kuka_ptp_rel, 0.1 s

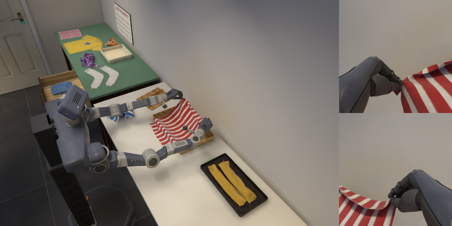R joints 10 75 -18 12 114 -37 -74, 851 -145 988, 57 62 -54, 67 3 74, 0, tips 14 41 125, 23 49 125, 4 48 126, -13 47 122, -28 49 110. L joints 15 67 -49 45 -8 -19 52, 849 163 988, 77 -4 -64, -64 3 -77, 0, tips 14 -43 125, 23 -47 124, 3 -55 127, -13 -47 122, -27 -48 109. Torso joints 485. Base. Camera 8 -1096 2159, 38 65 -66, 87 -50 0

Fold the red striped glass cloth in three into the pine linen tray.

; hold
